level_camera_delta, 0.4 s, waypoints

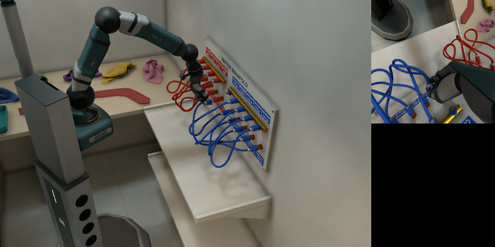R 89 935 1441, 58 69 -42, -29 66 69, 13, tips 11 38 123, 22 67 129, 2 65 130. Base. Camera 2046, 0 59 81, 100 0 0

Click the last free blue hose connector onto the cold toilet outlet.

R546497555498488502487t507534481i499480495m502481493 B500500500
